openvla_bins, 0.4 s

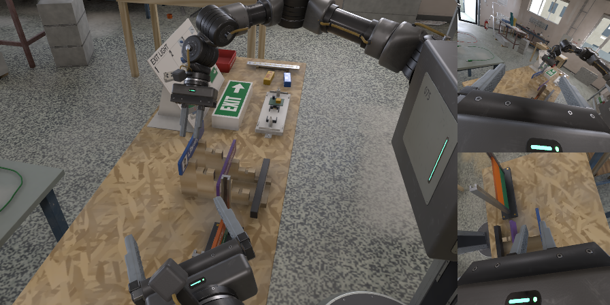R -101 -50 956, -13 99 4, -97 -14 18, 25. L -65 94 470, -36 -52 77, 91 -38 17, 110. Base. Camera 1570, -1 -78 -62

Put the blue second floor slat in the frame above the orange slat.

125 123 142 127 128 128 58 128 128 128 128 128 128 255 128 128 128
